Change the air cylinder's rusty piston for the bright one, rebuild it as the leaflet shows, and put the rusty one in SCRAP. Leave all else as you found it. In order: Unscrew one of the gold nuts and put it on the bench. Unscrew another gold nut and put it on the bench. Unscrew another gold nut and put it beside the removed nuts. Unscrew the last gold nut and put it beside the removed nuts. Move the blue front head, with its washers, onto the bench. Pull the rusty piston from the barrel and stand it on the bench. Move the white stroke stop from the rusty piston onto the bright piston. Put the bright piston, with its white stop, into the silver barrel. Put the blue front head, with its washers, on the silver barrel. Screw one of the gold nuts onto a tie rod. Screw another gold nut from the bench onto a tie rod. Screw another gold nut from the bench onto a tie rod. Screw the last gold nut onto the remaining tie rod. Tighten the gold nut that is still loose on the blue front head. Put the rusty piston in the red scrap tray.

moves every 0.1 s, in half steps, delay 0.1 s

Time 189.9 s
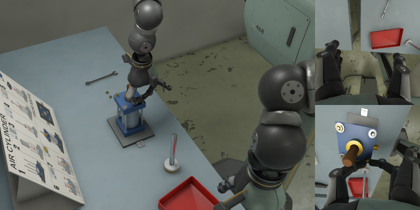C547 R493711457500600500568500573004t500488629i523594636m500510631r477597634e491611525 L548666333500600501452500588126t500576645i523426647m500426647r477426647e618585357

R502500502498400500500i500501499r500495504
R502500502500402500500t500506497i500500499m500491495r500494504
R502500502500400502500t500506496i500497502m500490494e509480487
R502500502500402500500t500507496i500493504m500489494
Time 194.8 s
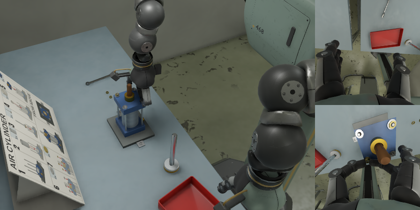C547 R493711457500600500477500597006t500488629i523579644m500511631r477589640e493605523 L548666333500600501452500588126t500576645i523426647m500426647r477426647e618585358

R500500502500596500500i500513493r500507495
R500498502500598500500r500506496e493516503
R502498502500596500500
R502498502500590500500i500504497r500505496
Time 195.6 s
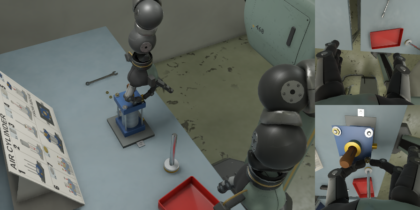C547 R493711457500600500581500558007t500487629i523597634m500512631r477598633e491611525 L548666333500600501452500588126t500576645i523426647m500426647r477426647e618585357

Rt500502500i500503497m500498500
Rt500505500m500495500r500501499
Rm500495500
Rt500502500i500501499m500500499
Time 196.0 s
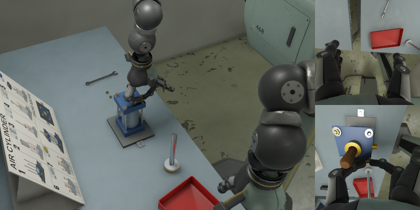C547 R493711457500600500581500559005t500488629i523602630m500511631r477602630e491611525 L548666333500600501452500588126t500576645i523426647m500426647r477426647e618585357

Rt500502498i500499501m500495497
Rt500502497i500497503m500494496r500499501
R502500502500494500500t500503498i500496504r500498502
R502500502500458500500t500503498i500494505m500493497r500497503
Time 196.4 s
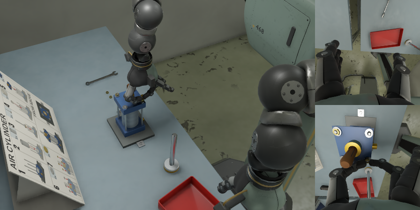C547 R493711457500600500581500559004t500489629i523601631m500511631r477600631e491611525 L548666333500600501452500588126t500576645i523426647m500426647r477426647e618585357

R502500502500422500500t500504498r500496503e506484493
R502500502498406500500t500504497i500496503m500492496r500496503
R502500502498402500500t500505497i500495504m500491496r500496503
R502500502500404500500i500494504m500491495r500494504e506482489
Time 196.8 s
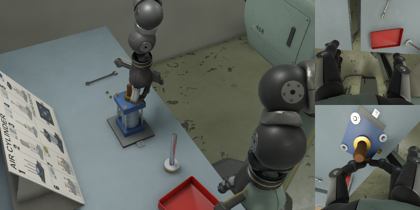C547 R493711457500600500534500594004t500489629i523595635m500510631r477596635e492609525 L548666333500600501452500588126t500576645i523426647m500426647r477426647e618585358

R502500502500402502500t500506496m500490495r500494504
R502500502498402502500t500507496m500489494r500494504
R502500502500408500500i500495503m500488494r500493504
R502500502500444500500t500508495i500494504m500488493r500494504
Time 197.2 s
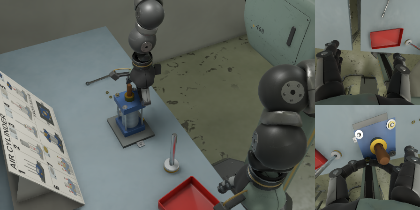C547 R493711457500600500462500593004t500489629i523589639m500510631r477589639e493605524 L548666333500600501452500588126t500576645i523426647m500426647r477426647e618585357

R502500502500482500500i500494504r500494503
hold
hold
Rt500504498i500500499m500493497
R502500502500512500500t500499500i500501499m500499500r500502499
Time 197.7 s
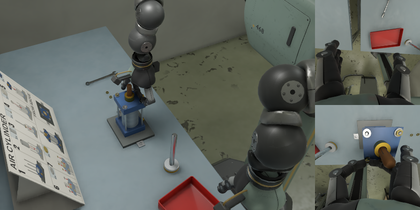C547 R493711457500600500447500585004t500489629i523583643m500510631r477582643e494604523 L548666333500600501452500588126t500576645i523426647m500426647r477426647e618585357

R502500502500550500500i500502499m500501500e498506500
R502500502500590500500t500499500
R504500503500606500500t500499500m500502500
R502500502500608500500t500499500
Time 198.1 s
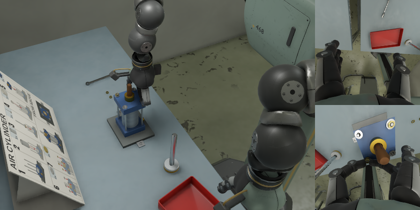C547 R493711457500600500482500598005t500488629i523585642m500511631r477583642e493605523 L548666333500600501452500588126t500576645i523426647m500426647r477426647e618585358

R500498502500608500500e493516503
R502498502500610500500
R502498502500608500500i500504497r500505497
R502500502500602500500i500510493r500511493
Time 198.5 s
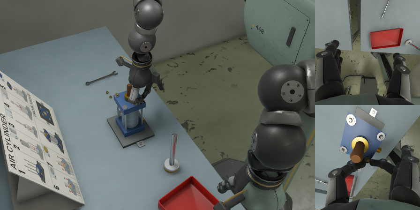C547 R493711457500600500560500580007t500487629i523585642m500512631r477584642e491609525 L548666333500600501452500588126t500576645i523426647m500426647r477426647e618585357

R500500502500562500500i500514490r500513492
R501498504500522500500i500512492r500511493
R502498502i500507494r500507494
Ri500504497r500504496
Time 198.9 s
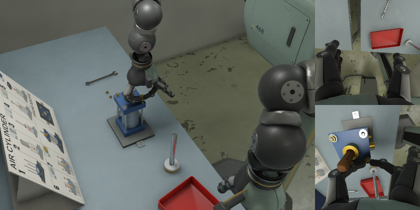C547 R493711457500600500591500542007t500487629i523598633m500512631r477597634e490613526 L548666333500600501452500588126t500576645i523426647m500426647r477426647e618585357

Ri500503497r500504496
Ri500503498r500502498
Rt500503500i500504497m500496500r500506495
Rt500505500m500495500
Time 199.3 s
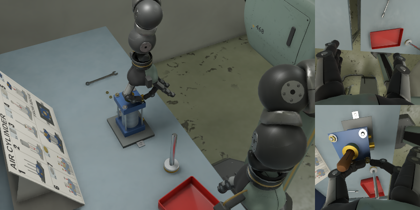C547 R493711457500600500591500543007t500487629i523599632m500512631r477597634e490613526 L548666333500600501452500588126t500576645i523426647m500426647r477426647e618585357

Rm500495500
Rt500502498i500501499m500496497r500502498
Rt500502497i500499501m500494496r500498502
Ri500498502r500496503
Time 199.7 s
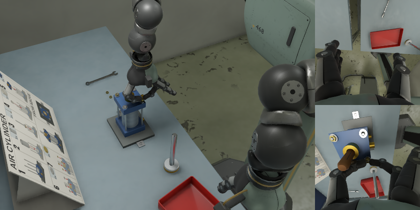C547 R493711457500600500590500543005t500488630i523601631m500511632r477602630e490613526 L548666333500600501452500588126t500576645i523426647m500426647r477426647e618585357

R502500502500476500500t500503497i500497502r500496504e504490493
R502498502500432500500i500496503m500494496r500495504
R502498502500402502500t500505497i500497503m500493496r500494505
R502498502500392502500i500494505m500492496
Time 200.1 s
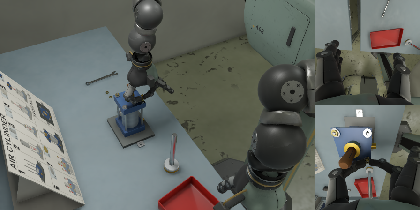C547 R493711457500600500578500563005t500487629i523597634m500511631r477598634e491611525 L548666333500600501452500588126t500576645i523426647m500426647r477426647e618585357

R502498502500390500500e508478489
R502498502500392500500t500507497i500497502m500490495
R502498502498392500500
R502498502498392500500t500508496i500499500m500489494r500498501
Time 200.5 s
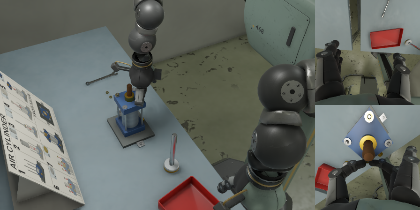C547 R493711457500600500507500600005t500488629i523592638m500511631r477593637e493606524 L548666333500600501452500588126t500576645i523426647m500426647r477426647e618585357

R502500502500416500500t500508495m500487492r500498502
R502500502500458500500i500501500r500498501
Rr500497502
hold
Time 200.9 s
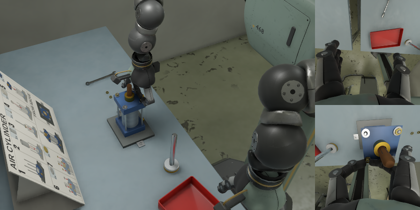C547 R493711457500600500450500586005t500488629i523587641m500511631r477591639e494604523 L548666333500600501452500588126t500576645i523426647m500426647r477426647e618585357

Ri500499500r500501499
Rt500504497i500499501m500493496r500502499
R502500502500504500500t500501500m500499500r500502499
R502500502500528500500t500499500m500501500e499502496
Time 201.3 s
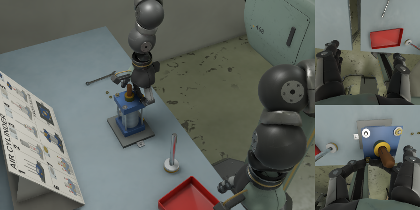C547 R493711457500600500450500586005t500488629i523588640m500511631r477585642e494604523 L548666333500600501452500588126t500576645i523426647m500426647r477426647e618585357

R502500502500570500500
R502500502500598500500t500498500m500501500
R502500502500606500500m500501500
R501500504502606500500e494516501
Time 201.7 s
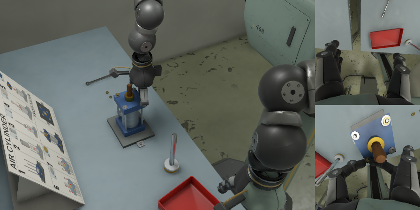C547 R493711457500600500494500600007t500487629i523588641m500512631r477587641e493606524 L548666333500600501452500588126t500576645i523426647m500426647r477426647e618585357

R502498502502606500500i500504497r500504497
R502498500500606502500i500505496r500506496
R502500502500606500500r500508494
R501500504500584500500i500511492r500509493e496514499
